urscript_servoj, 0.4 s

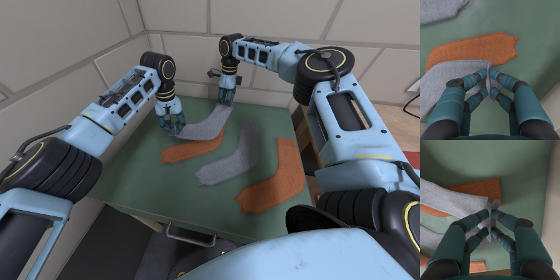R joints 109 34 -119 52 113 -85 59, 608 -330 247, 0 0 -100, 68 -73 0, 0, tips 18 -7 131, 19 8 131, -19 8 132, -19 -8 132. L joints 86 -12 -68 43 70 -102 -51, 539 -70 246, 0 0 -100, 24 97 0, 0, tips 18 6 131, 19 -10 132, -19 -8 132, -19 7 132. Torso joints 588. Base. Head -24 49. Camera 126 -34 627, 60 -27 -76, -41 -91 0
servoj([1.8969, 0.5946, -2.0832, 0.8990, 1.9807, -1.4921, 1.0367]) # right
rq_move(255) # right
set_thumb([0.018, -0.007, 0.131]) # right
set_index([0.019, 0.008, 0.131]) # right
set_middle([-0.019, 0.008, 0.132]) # right
set_ring([-0.019, -0.008, 0.132]) # right
servoj([1.5039, -0.2156, -1.1805, 0.7494, 1.2231, -1.7883, -0.8983]) # left
rq_move(255) # left
set_thumb([0.018, 0.006, 0.131]) # left
set_index([0.019, -0.010, 0.132]) # left
set_middle([-0.019, -0.008, 0.132]) # left
set_ring([-0.019, 0.007, 0.132]) # left
set_torso([0.588])
set_base([0.000, 0.000, 0.0000])
set_head([-0.4196, 0.8519])

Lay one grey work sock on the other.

servoj([2.0146, 0.8493, -2.1168, 1.2789, 1.9028, -1.4648, 1.0824]) # right
set_thumb([0.019, 0.023, 0.111]) # right
set_index([0.019, -0.034, 0.096]) # right
set_middle([-0.019, -0.036, 0.095]) # right
set_ring([-0.019, 0.034, 0.096]) # right
servoj([1.4490, -0.1521, -1.2310, 1.1188, 1.2942, -1.8313, -0.5316]) # left
set_thumb([0.018, -0.024, 0.110]) # left
set_index([0.019, 0.034, 0.096]) # left
set_middle([-0.019, 0.035, 0.095]) # left
set_ring([-0.019, -0.036, 0.094]) # left
set_base([0.000, 0.000, -0.0002])
